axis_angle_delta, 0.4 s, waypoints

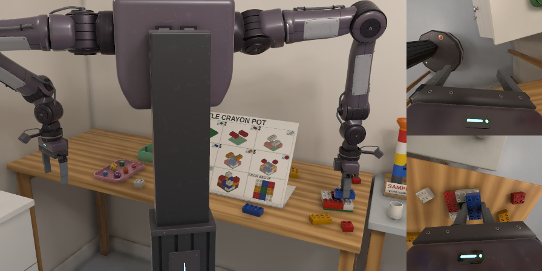R 94 -574 68, 0 0 -100, -95 32 0, 30. L 232 367 134, 0 0 -100, 82 57 0, 110. Base. Camera -1033 104 663, 94 -16 -31, -17 -99 1

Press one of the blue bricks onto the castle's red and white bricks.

right position: 0.1 0.0 -2.0; rotation: -0.51 0.19 0.84 0.1; gripper: 2.0
left position: 0.1 -0.1 0.0; rotation: 0.82 0.57 -0.07 0.1
base: 0.0 0.0 0.0
